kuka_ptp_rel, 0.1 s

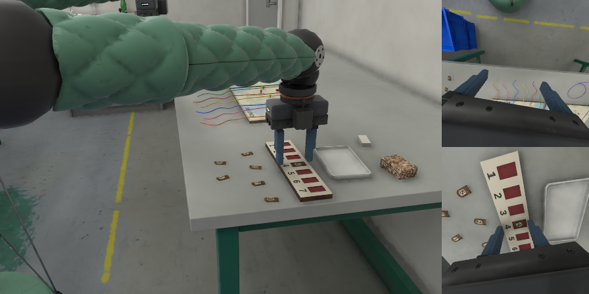R joints 91 28 -100 79 -88 81 -48, 921 -107 30, 1 0 -100, 99 15 1, 51. L joints 93 57 -81 127 98 -98 71, 602 223 202, 0 0 -100, 0 100 0, 110. Torso joints 548. Camera 776 -805 389, 0 90 -43, 100 -1 -3

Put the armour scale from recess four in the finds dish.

R: PTP_REL {A1 -0.15, A2 0.00, A3 -0.06, A4 0.06, A5 -0.12, A6 -0.16, A7 0.09}
